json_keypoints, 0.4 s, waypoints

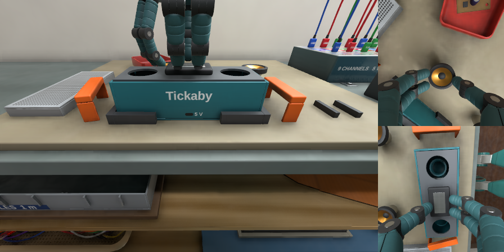R 396 1 89, -1 0 -100, -100 0 1, 26, tips 0 -22 145, 12 21 146, -12 21 146. L 525 42 62, 0 -1 -100, 71 -70 1, 36, tips 0 27 145, 12 -26 146, -12 -26 146. Base. Head 0 33. Camera 191 0 117, 83 0 -55, 0 -100 0
{"right": {"points": [397.2, 0.7, 209.4, 419.4, 1.3, 89.2, 373.2, 1.2, 89.6], "thumb": [0.0, -22.3, 144.7], "index": [11.5, 21.1, 146.0], "middle": [-11.5, 20.9, 146.4]}, "left": {"points": [524.8, 42.7, 181.9, 544.6, 22.2, 62.0, 504.9, 61.2, 61.7], "thumb": [0.0, 26.7, 145.2], "index": [11.5, -26.0, 146.5], "middle": [-11.5, -26.0, 146.5]}, "base": [0.0, 0.0, 0.000], "head": [0.001, 0.584]}

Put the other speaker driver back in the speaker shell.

{"right": {"points": [428.7, -37.4, 222.3, 455.7, -35.5, 102.1, 399.4, -35.7, 102.6], "thumb": [0.0, -27.1, 145.5], "index": [11.5, 25.8, 146.7], "middle": [-11.5, 25.7, 147.0]}, "left": {"points": [524.8, 42.8, 179.6, 544.7, 22.2, 59.7, 505.1, 61.2, 59.4], "thumb": [0.0, 26.9, 145.3], "index": [11.5, -25.9, 146.4], "middle": [-11.5, -25.9, 146.4]}, "base": [-0.2, 0.1, 0.000]}
